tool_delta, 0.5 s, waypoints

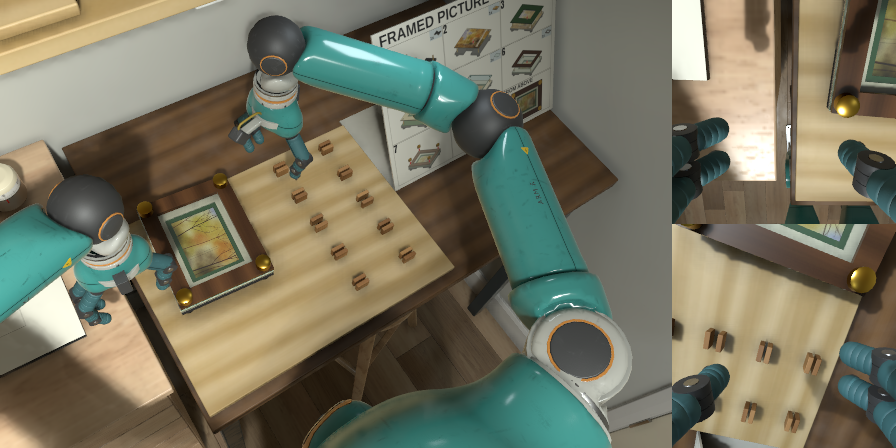R -22 769 542, 0 100 0, -78 0 62, 69, tips 0 -44 146, 12 43 147, -12 42 146. L -204 770 297, -1 100 0, 86 1 50, 69, tips 0 43 146, 12 -42 147, -12 -42 147. Base. Camera 1728, 9 87 48, 100 -10 0

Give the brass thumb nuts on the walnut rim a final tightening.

done
